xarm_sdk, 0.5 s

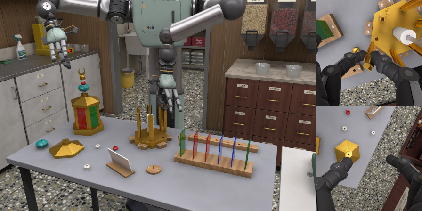R 521 -360 1243, 26 35 -90, 91 22 35, 53, tips 0 -36 145, 23 103 129, 0 35 147, -23 103 129. L 436 33 1031, 20 -7 -98, -73 -68 -10, 3, tips 0 10 144, 23 -78 145, 0 -11 146, -23 -89 140. Base. Camera 1613 140 1489, -93 -10 -36, -10 99 -2
right.set_servo_cartesian([521.0, -359.9, 1242.9, 158.9, -15.1, 109.5])
right.set_gripper_position(356)
right.move_thumb(0.0, -36.0, 144.8)
right.move_index(23.0, 102.6, 129.3)
right.move_middle(0.0, 34.6, 146.7)
right.move_ring(-23.0, 102.6, 129.3)
left.set_servo_cartesian([435.6, 33.5, 1031.2, -174.2, -10.5, -48.0])
left.set_gripper_position(17)
left.move_thumb(0.0, 9.6, 143.9)
left.move_index(23.0, -77.6, 144.9)
left.move_middle(0.0, -10.7, 145.8)
left.move_ring(-23.0, -88.6, 140.4)
base.move(0.0, 0.0, 0.0)

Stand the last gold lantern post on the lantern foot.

right.set_servo_cartesian([521.2, -359.2, 1243.0, 158.9, -15.1, 109.5])
right.set_gripper_position(359)
right.move_thumb(0.0, -36.4, 144.8)
right.move_index(23.0, 102.3, 129.4)
right.move_middle(0.0, 34.2, 146.7)
right.move_ring(-23.0, 102.3, 129.4)
left.set_servo_cartesian([431.3, 20.4, 1010.4, -174.2, -10.7, -47.7])
left.set_gripper_position(0)
left.move_thumb(0.0, -10.0, 132.9)
left.move_index(23.0, -77.3, 145.0)
left.move_middle(0.0, 21.0, 127.2)
left.move_ring(-23.0, -88.8, 140.2)
base.move(-0.1, 0.0, 0.0)
